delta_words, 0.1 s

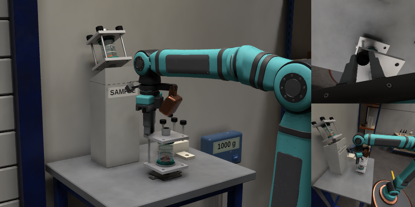R -18 371 1434, 0 100 0, 41 0 91, 24. Camera 529, 0 19 98, 100 -1 0

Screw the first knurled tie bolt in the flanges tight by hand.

R right 0 cw 1 open 12
